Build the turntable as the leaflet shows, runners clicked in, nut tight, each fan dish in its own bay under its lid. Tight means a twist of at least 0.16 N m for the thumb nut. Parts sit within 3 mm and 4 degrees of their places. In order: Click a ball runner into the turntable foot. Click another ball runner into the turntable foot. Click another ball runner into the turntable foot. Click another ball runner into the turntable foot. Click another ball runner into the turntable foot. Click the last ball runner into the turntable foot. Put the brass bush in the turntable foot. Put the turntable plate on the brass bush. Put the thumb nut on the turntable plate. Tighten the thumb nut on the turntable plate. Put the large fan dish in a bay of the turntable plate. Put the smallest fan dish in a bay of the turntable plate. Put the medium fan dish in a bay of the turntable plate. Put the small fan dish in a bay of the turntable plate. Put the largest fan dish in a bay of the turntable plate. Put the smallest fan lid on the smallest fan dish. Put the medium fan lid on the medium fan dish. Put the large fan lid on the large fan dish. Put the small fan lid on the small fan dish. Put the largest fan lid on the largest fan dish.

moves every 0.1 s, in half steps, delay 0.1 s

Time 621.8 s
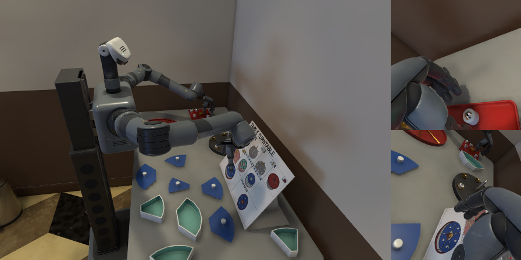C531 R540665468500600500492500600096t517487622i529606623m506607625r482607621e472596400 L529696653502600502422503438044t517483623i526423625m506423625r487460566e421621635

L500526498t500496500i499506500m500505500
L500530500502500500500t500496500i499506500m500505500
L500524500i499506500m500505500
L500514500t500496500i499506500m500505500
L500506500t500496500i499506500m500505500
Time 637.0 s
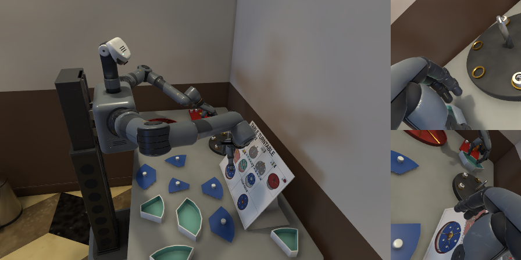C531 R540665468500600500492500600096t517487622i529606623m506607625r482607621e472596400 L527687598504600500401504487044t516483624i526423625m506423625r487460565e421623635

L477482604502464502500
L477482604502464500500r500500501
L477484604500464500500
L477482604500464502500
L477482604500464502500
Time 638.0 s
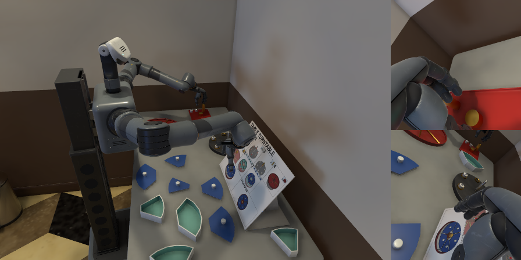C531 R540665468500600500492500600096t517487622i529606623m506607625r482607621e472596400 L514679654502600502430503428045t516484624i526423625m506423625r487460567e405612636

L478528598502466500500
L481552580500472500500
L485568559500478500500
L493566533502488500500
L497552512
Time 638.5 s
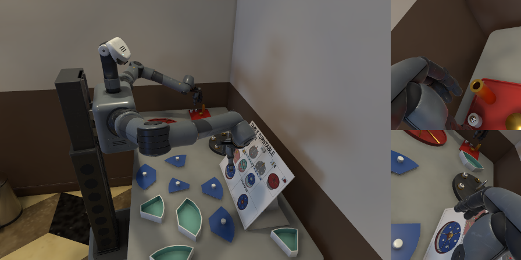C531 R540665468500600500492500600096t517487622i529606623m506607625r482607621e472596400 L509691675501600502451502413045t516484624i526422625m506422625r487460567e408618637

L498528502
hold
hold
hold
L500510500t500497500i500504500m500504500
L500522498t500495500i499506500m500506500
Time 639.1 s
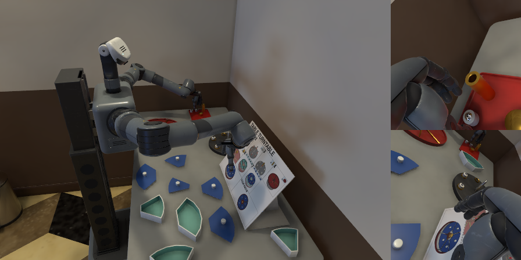C531 R540665468500600500492500600096t517487622i529606623m506607625r482607621e472596400 L509696676501600503451503413045t516484624i526422625m506422625r487460567e410621637

L500530498t500495500i499506500
L498530500502500498500t500495500i499507500m500506500
L498524500t500496500i499507500m500506500
L500516500t500495500i499507500m500506500
L500508500t500495500i499507500m500506500
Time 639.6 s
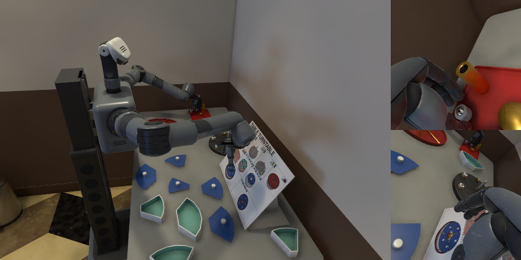C531 R540665468500600500492500600096t517487622i529606623m506607625r482607621e472596400 L509702676502600503451504413030t516477624i525432625m506431625r487460567e410624637

Lt500495500i499507500m500506500
Lt500495500i499508500m500506500
Lt500495499i499506499m500506499
Lt501500500i500502499m500506500
Lt501497499i500505498m500501499
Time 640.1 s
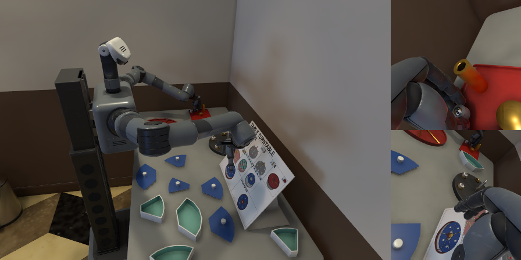C531 R540665468500600500492500600096t517487622i529606623m506607625r482607621e472596400 L509703676502600504451504413016t516473624i525440626m506440625r487460567e411625637

Lt501492498i499507498m500502499r500500499
Lt501486497i499509498m500503498r500500497
Lt501488497i499508498
L500496500r500500497
L502476498r500500497e500484502
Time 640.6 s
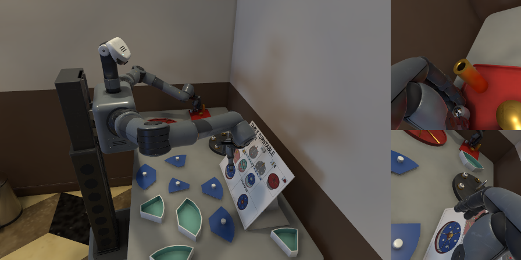C531 R540665468500600500492500600096t517487622i529606623m506607625r482607621e472596400 L509703676502600503451504413015t516472624i525441626m506441625r487460564e411625637

L504450496r500500497e494468501
L509426485t502488497i499509497r500500497
L520416470500502500500r500500497
L532424449498506502500m500504498
L544438432498508502500t503486497m500505498r500499498
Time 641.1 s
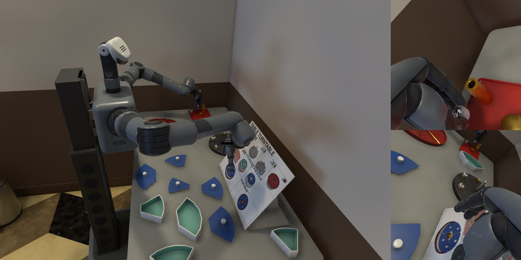C531 R540664468500600500492500600096t517487622i529606623m506607625r482607621e472596400 L511689673502600504451504413015t516472624i525441626m506441625r487460560e409618637

L551462419500510502500i499510497
L555482415500510500500r500499499
L557494411500510500500r500499499
L557502413500510500500r500499499e553516491
L557510411498510500500e557516487
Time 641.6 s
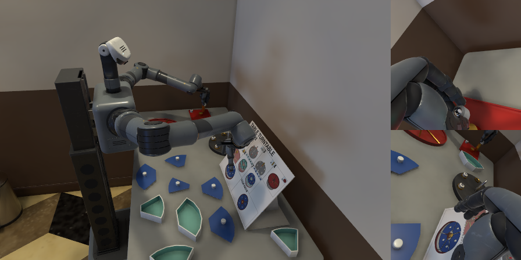C531 R540665468500600500492500600096t517487622i529606623m506607625r482607621e472596400 L524680652502600503444504417014t516472624i524442626m506442625r487459557e418620636

L555514413500510500500
L557514411500510500500
L555516411500510500500
L555516413500510500500
L555516413500510500500e559518467
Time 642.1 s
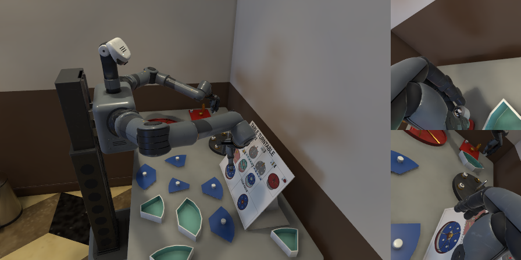C531 R540664468500600500492500600096t517487622i529606623m506607625r482607621e472596400 L540683627502600503436503423014t516472624i524442626m506442625r487458557e434626631

L555514413498510498500e563514463
L557514413500510498500e563518457
L557516411500510500500e562518451
L555516411500510500500e560516447
L555514411500510498500e557514443
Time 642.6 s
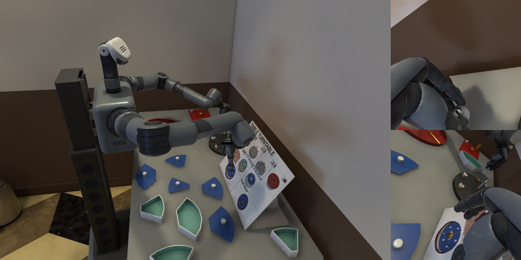C531 R540665468500600500492500600096t517487622i529606623m506607625r482607621e472596400 L554687604502600502429503429014t516472624i524442626m506442625r487458557e450631619

L555514411500510498500
L555514415500510500500
L550516424500510500500
L537518443
L521522464500504498500
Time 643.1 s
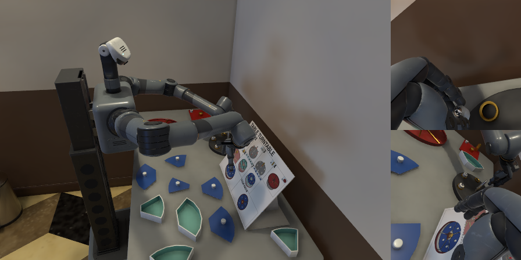C531 R540665468500600500492500600096t517487622i529606623m506607625r482607621e472596400 L569692581501600502423502436014t516472624i524442626m506442625r487458557e465634602

L509516485
hold
hold
hold
L500514500t502483496i499511496r500499500
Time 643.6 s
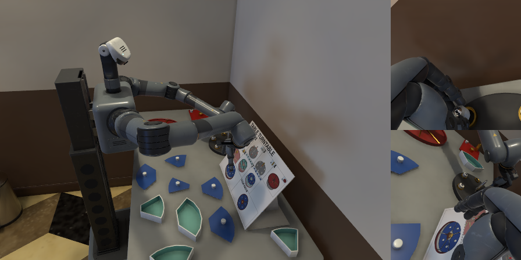C531 R540664468500600500492500600096t517487622i529606623m506607625r482607621e472596400 L572695576502600502422503437014t516472624i524442626m506442625r487458557e467636597

L502526500498500500500t503479494i499513495m500507497
L500530500t503478493m500508496
L500522502i499514495e502504496
L498514500
Lm500507497
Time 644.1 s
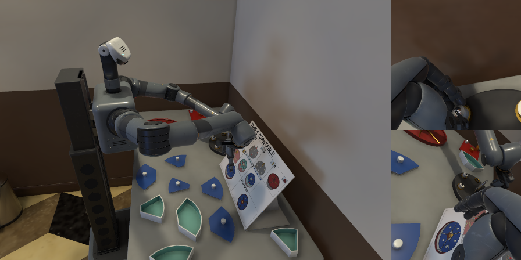C531 R540664468500600500492500600096t517487622i529606623m506607625r482607621e472596400 L572699576503600501422503437013t515472624i524442626m506442624r486457557e467638596

L500504500
L500494500
hold
L500494498t504482494i499513495m500506497
Lt504483496i499511496m500505498r500500499
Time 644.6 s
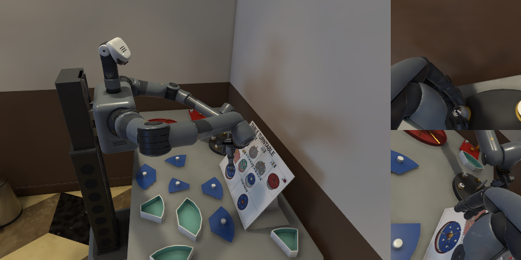C531 R540665468500600500492500600096t517487622i529606623m506607625r482607621e472596400 L572699576502600501422502437014t515471624i524442626m506442624r486457557e467638596

Lt504482494i499512495m500506497
Lt503485496i499510497m500505498
L500496498t501495499i500503499m500502499r500500501
Lt500501500i500499500m500499500r500500501
Lt500501500i500499500m500499500
L498494500t500502500i500498500m500498500
L496478504t500502500i500498500m500498500
L491460511t500505499i501494499m500494499r500501501
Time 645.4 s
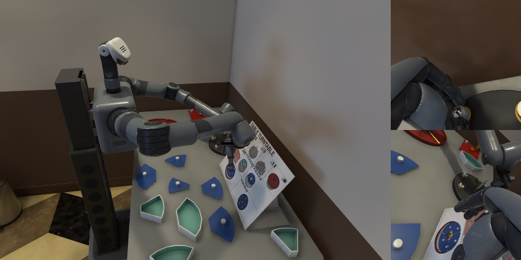C531 R540665468500600500492500600096t517487622i529606623m506607625r482607621e472596400 L572698576502600501422503437018t515473624i525439626m506439625r486457557e467637596

L473464534500496500500t501509500i501487499m500489500r500501505
L453480562500494500500t501512500i502484499m500486500r500502506e461486566
L439494581500494502500t501508500r500502507e446486577
L433496588500494502500t501502500i500495500m500494500r500501505e440486575
L431498590500494502500i500499500
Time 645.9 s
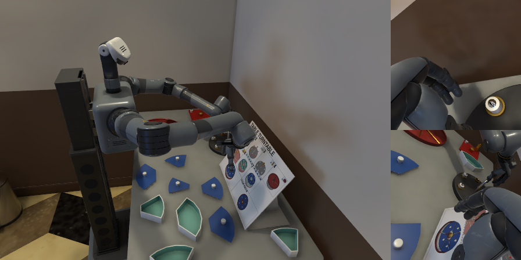C531 R540665467500600500492500600096t517487622i529606623m506607625r482607621e472596400 L564691588503600502424503435045t516485624i526423625m506425625r487459563e460634610

L431498588500494500500
L429500588500492500500r500500501
L431498590500492502500
L431498590500492502500e429474544
L431498590500494502500
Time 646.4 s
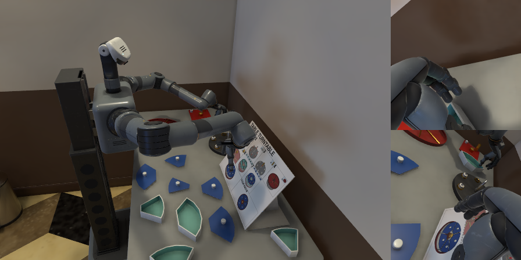C531 R540665468500600500492500600096t517487622i529606623m506607625r482607621e472596400 L545691612503600502429503430045t517484624i526422625m506422625r487460566e440631627

L431498590500494502500
L431498590498492500500
L431498588498492500500
L431496590500494502500
L431496590500494502500e435462512
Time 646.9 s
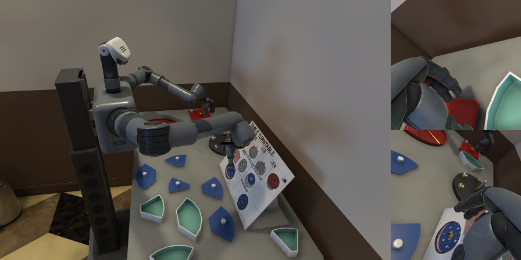C531 R540665468500600500492500600096t517487622i529606623m506607625r482607621e472596400 L527690636502600501433503426045t517484624i526422625m506422625r487460567e420624635

L431498588500492500500
L431498588500492500500
L431498590500494500500
L435502586500494500500
L441512579500494500500
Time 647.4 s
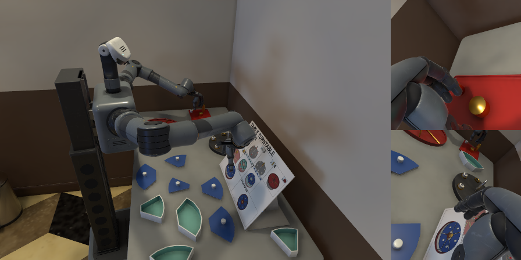C531 R540665468500600500492500600096t517487622i529606623m506607625r482607621e472596400 L509690660502600502438503422045t517484624i526422625m506422625r487460567e404615637

L459526556500494500500
L476534528
L491524511
L498508502
hold
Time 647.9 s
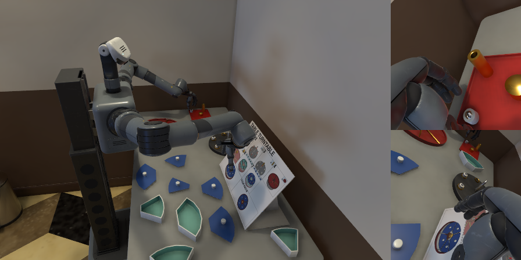C531 R540665468500600500492500600096t517487622i529606623m506607625r482607621e472596400 L499696673502600501441502420045t517484624i526422625m506422625r487460567e399614636

hold
L502510500502500500500t500497500i500503500m500503500
L504522500t500495500i500505500m500505500
L502530502t500495500i499505500m500505500
L500530502502500500500t500495500i499506500m500506500
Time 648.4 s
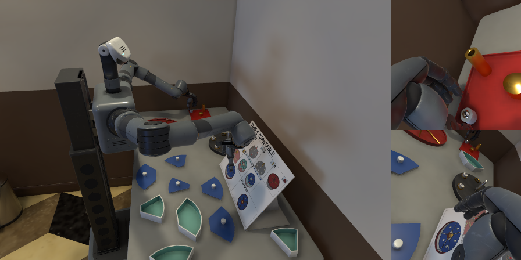C531 R540665468500600500492500600096t517487622i529606623m506607625r482607621e472596400 L499698673502600502441503420041t517482624i526425625m506425625r487460567e400615637

L500524500t500496500i499506500m500506500
L498516500t500496500i499506500m500506500
Lt500496500i499506500m500506500
L500502498t500495500i499506500m500506500
Lt500495500i499506500m500506500
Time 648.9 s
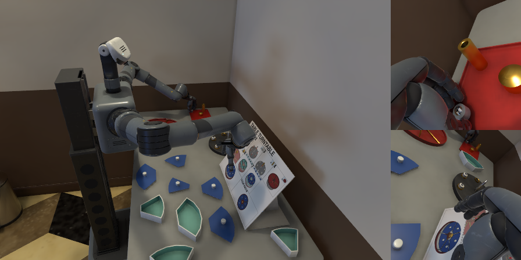C531 R540664467500600500492500600096t517487622i529606623m506607625r482607621e472596400 L499703673502600503441504420026t517476624i525434625m506434625r487460567e401618637

Lt500495500i499506500m500506500
Lt500495500i499506500m500506500
Lt500498499i500502499m500501499
Lt500493498i500504498m500502498r500500499
Lt501488497i500505498m500504498r500500497
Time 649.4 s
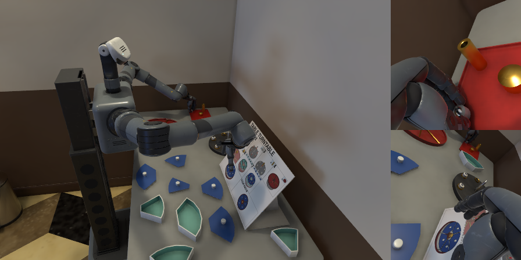C531 R540665467500600500492500600096t517487622i529606623m506607625r482607621e472596400 L499703673502600503441504420016t517472624i525440626m506440625r487460567e401618637

Lt501486497i499506498m500505498
L500496500r500500497
L502476498i499508498m500507498r500500497
L507454489m500507497r500500497
L521446466500502500500
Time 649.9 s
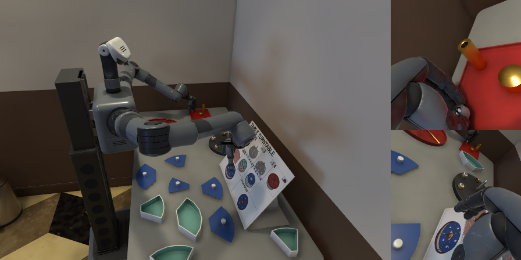C531 R540665468500600500492500600096t517487622i529606623m506607625r482607621e472596400 L499701673502600503441503420015t517471624i525440625m506440625r487460563e401617637

L537454439500504500500m500506497r500500497e512484499
L547472420500506500500
L553486411500506502500
L554496407500506502500t502487496r500499498
L554496409500506500500
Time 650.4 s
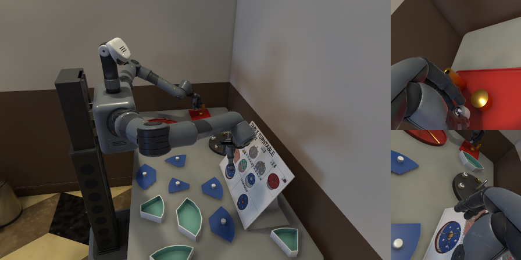C531 R540665468500600500492500600096t517487622i529606623m506607625r482607621e472596400 L509692656502600503438504422014t516471624i525440625m506441625r487460559e405616637

L554496407498506500500
L554494409498506500500r500499499
L554496407500506500500
L554496407500506500500e565524484
L552496407500506500500e567520480
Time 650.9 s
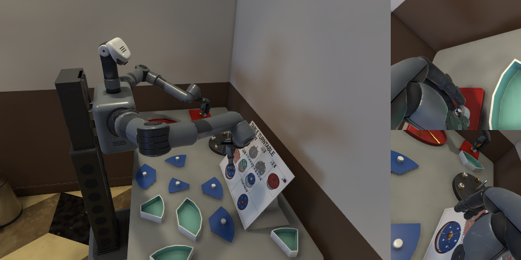C531 R540664468500600500492500600096t517487622i529606623m506607625r482607621e472596400 L524690631502600503434503425014t517471624i525440625m506441625r487458557e419624635

L552496409500506500500e570520476
L552498409500506500500e568522472
L554494407500508500500e571520466
L554494407500506498500e567518462
L552498409500506498500e569518456
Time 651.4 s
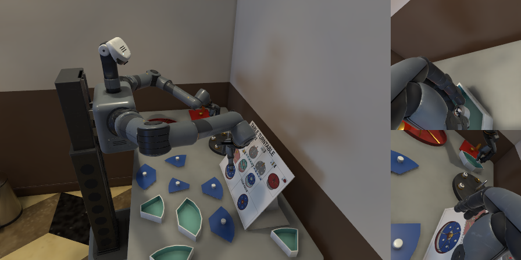C531 R540664468500600500492500600096t517487622i529606623m506607625r482607621e472596400 L538689606501600503429503429014t517471624i525440625m506441625r486458557e437629628

L551504413500506500500e564518452
L546510422500506500500e560518451
L531524445e539518463
L516530473
L503524492
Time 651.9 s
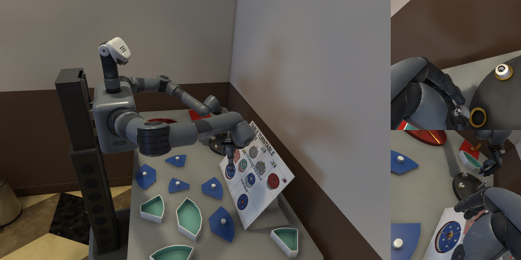C531 R540665467500600500492500600096t517487622i529606623m506607625r482607621e472596400 L550692585502600503426503433014t517471624i525440625m506441625r486458557e453634617

hold
L500500500
hold
L500502500t503485496i499508497m500506497
L500514500500500498500t503480494i499511496m500508496
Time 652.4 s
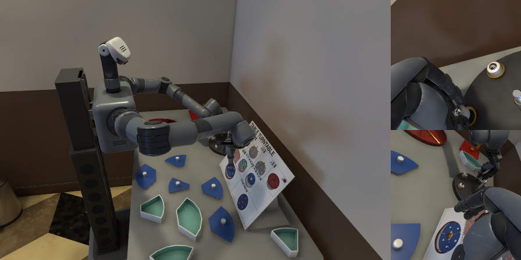C531 R540665468500600500492500600096t517487622i529606623m506607625r482607621e472596400 L551695584502600503426503433014t517471624i525440625m506441625r486458557e454636615

L500526500m500509496r500499500
L500528500500500498500t503479493
L500524500
hold
hold
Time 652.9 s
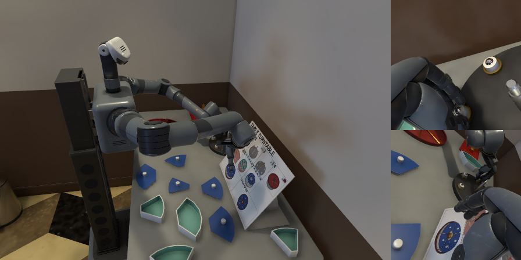C531 R540664468500600500492500600096t517487622i529606623m506607625r482607621e472596400 L551699584504600503426504433013t517470623i525441625m506441624r486457556e453638615

L500504500
L500496500
L500494500
hold
hold
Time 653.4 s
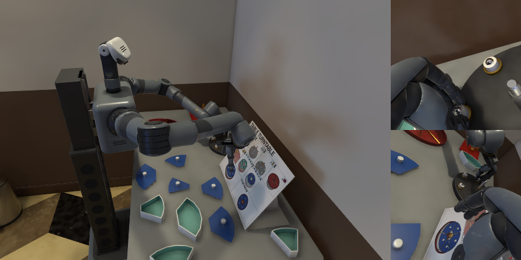C531 R540665468500600500492500600096t517487622i529606623m506607625r482607621e472596400 L551699584503600502426504433014t517470623i525440625m506441624r486457557e453638615

L500496498t501490497i500506498m500504498
L500498498t499500500i500501500m500501500
Lt500501500i500499500m500499500
L500494500t500501500i500498500m500499500
L498476502t500501500i500498500m500498500
L497460512t500502500i500498500m500498500e493474515
L485464539t500508500i501490500m500490500r500502504
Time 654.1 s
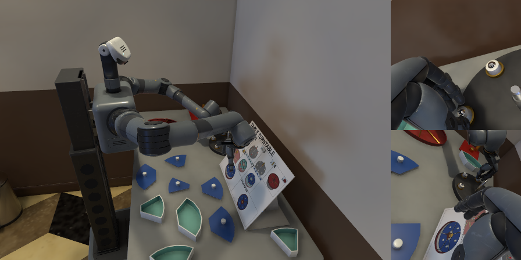C531 R540665468500600500492500600096t517487622i529606623m506607625r482607621e472596400 L551695584504600502426504433018t517473624i525438625m506438625r486457557e453637615

L476476570t500512500i501486500m500485500r500503506
L470486593498498502500t500509500r500502507
L467490603t500504500r500501506
L465492603498498502500e443478539
L465492603e445474535
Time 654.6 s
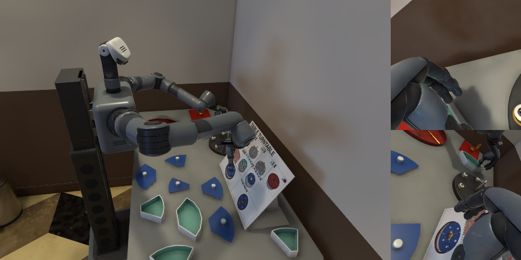C531 R540664468500600500492500600096t517487622i529606623m506607625r482607621e472596400 L544690606503600502427503432044t517483624i526424625m506423625r487460565e442632625

L465492605500498502500r500500501e444472531
L465494605500496502500r500500501
L467490605
L467492605498498500500
L465492605498498500500
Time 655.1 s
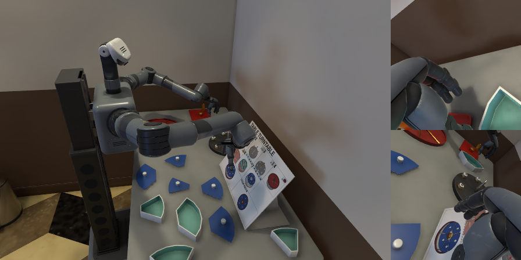C531 R540664468500600500492500600096t517487622i529606623m506607625r482607621e472596400 L535688634501600501428502430044t517483624i526423625m506423625r487460567e428625633

L465492605e463478511
L465492605500498502500e471478509
L467492603500496502500e479484508
L468492599
L470492591500498500500
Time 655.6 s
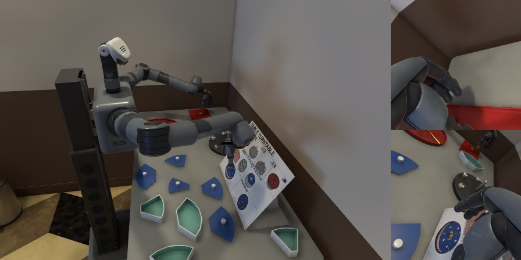C531 R540665468500600500492500600096t517487622i529606623m506607625r482607621e472596400 L526686662500600500430500429044t517483624i526423625m506423625r487460567e419621635

L476506568
L485514541
L496512518
L499504506500500500500
L500500500
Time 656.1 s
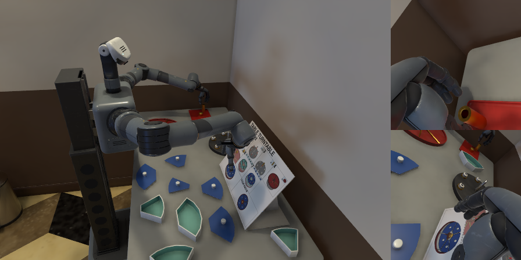C531 R540665468500600500492500600096t517487622i529606623m506607625r482607621e472596400 L521688675500600500430500428044t517483624i526423625m506423625r487460567e417621636

hold
hold
hold
L500510498t500495500i499507500m500506500
L498520498
L498528500t500495500i499508500m500506500
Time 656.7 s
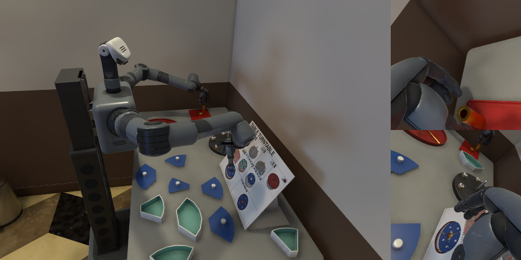C531 R540665468500600500492500600096t517487622i529606623m506607625r482607621e472596400 L521689675500600500430500428039t517481624i526427625m506426625r487460567e417621636

L500528500t500495500i499508499m500506499
L500522500t500496500i499508500m500506500
L500514500t500496500i499507500m500506500
L500508500t500495500i500504500m500505500
Lt500495500i500500499m500506500
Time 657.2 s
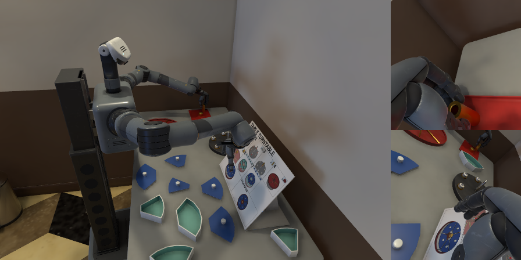C531 R540665468500600500492500600096t517487622i529606623m506607625r482607621e472596400 L521695675500600500430500428022t517475624i525438625m506435625r487460567e418624636

Lt500495500m500506500
Lt500498499i500503499m500501499
Lt501492498i499507499m500504498r500500499
Lt501486496i499510498m500506496r500500497
Li499508498
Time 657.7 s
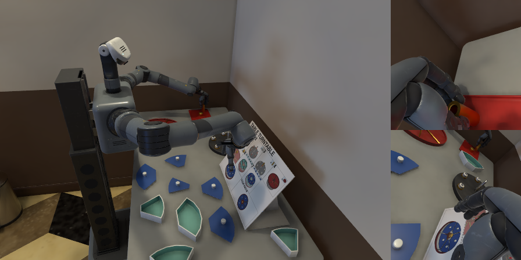C531 R540665468500600500492500600096t517487622i529606623m506607625r482607621e472596400 L521695675500600500430500428017t517472624i525439625m506438625r487460566e418624636

Lt501485496i499508497m500506497r500500497
Lm500506498r500500497
L500494500r500500497
L500472496t502485496i499508498r500500497
L503450488
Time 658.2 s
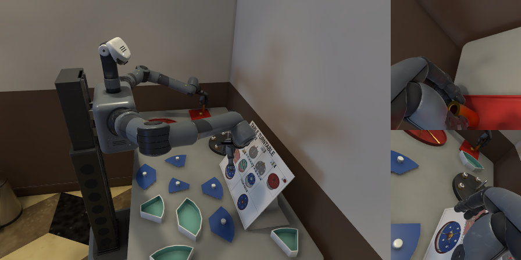C531 R540665468500600500492500600096t517487622i529606623m506607625r482607621e472596400 L521694675500600500430500428015t516471623i525440625m506439624r487460561e418624636

L513440459502502498500t503484495i499509497m500507497r500499497
L520442428500504500500t503483495i499510497m500508497e496474500
L528456407500506500500t503481494i499511496m500509496r500499498e510480497
L530474401r500499499
L531482395500506502500t503481494r500499499
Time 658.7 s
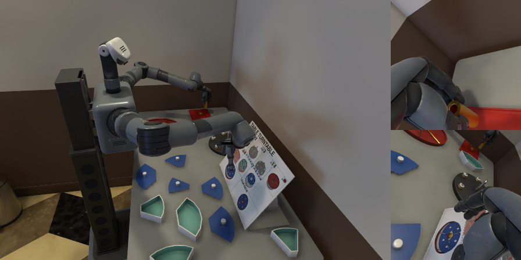C531 R540665468500600500492500600096t517487622i529606623m506607625r482607621e472596400 L526681659501600501428501430015t516471623i525440625m506439624r487459558e416618636

L531480395r500499499
L531480395498506500500
L529480395498506500500
L531482395500506500500e543502490
L531482395500506500500e549502486
